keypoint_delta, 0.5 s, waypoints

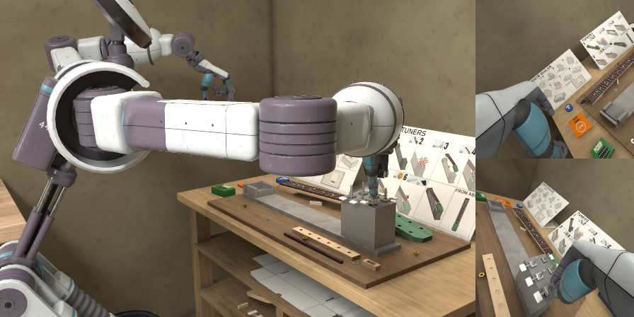R 341 377 1222, -1 100 5, 41 -4 91, 0, tips 21 48 153, 25 70 155, 9 54 85. L -82 213 1879, 0 100 0, -94 1 -35, 42, tips 21 -15 153, 21 -100 155, 9 -54 93. Base. Camera 566, -1 23 97, 100 4 0

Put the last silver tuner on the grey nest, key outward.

R503504494498500510499499509t501505499i501495499m500500500 L501500500495501499503501502t500500500i500500500m500500500 B500500500
